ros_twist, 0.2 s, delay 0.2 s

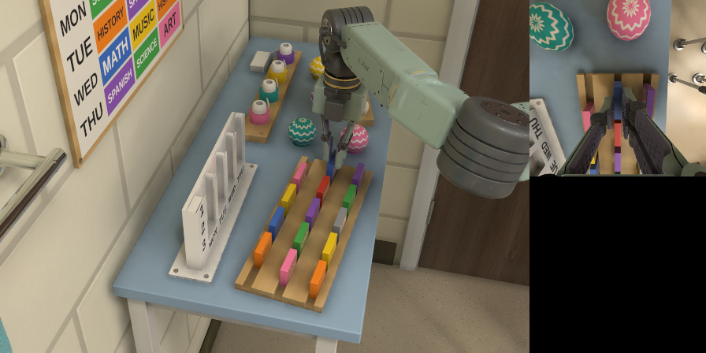R 633 47 62, 0 0 -100, -100 -5 0, 11. Base. Camera 393 966 757, 30 -72 -62, -92 -39 1

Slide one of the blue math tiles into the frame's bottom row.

twist: {linear: {x: 0.046, y: 0.081, z: 0.172}, angular: {x: 0.00, y: -0.01, z: 0.05}}
gripper: {position: 0.000}
cmd_vel: {linear: {x: 0.000, y: 0.000}, angular: {z: 0.00}}
